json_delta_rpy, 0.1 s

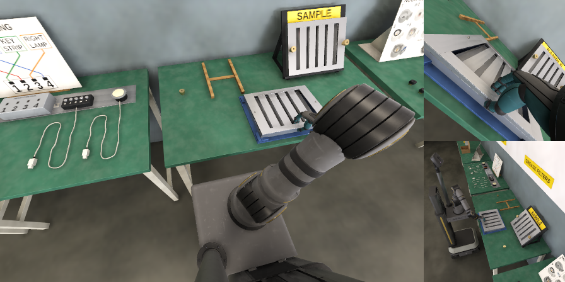R 313 -300 39, 8 6 -100, 100 -2 8, 14, tips 13 26 104, 20 55 105, 5 52 105. Base. Camera 5 144 602, 49 -11 -86, -22 -98 0

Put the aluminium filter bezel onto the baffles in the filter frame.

{"arm": {"position": {"x": 0.0, "y": 0.3, "z": -0.6}, "grip": 0.00}}
